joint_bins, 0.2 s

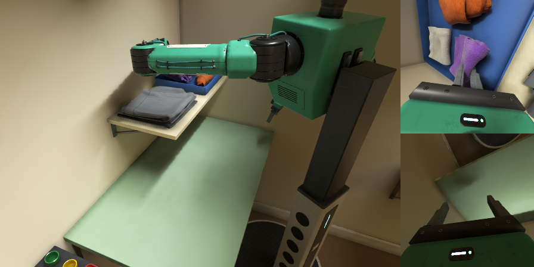R joints -13 35 -24 125 20 -82 17, 371 -239 195, 25 8 -96, -34 94 -1, 96. L joints 82 40 -93 78 103 -46 62, 754 179 425, 32 -51 -80, -43 67 -60, 15. Torso joints 940. Base. Camera -440 859 953, 67 -48 -56, -58 -82 2

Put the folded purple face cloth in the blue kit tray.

128 128 128 128 128 128 128 222 132 125 122 127 121 120 135 23 128 128 128 128
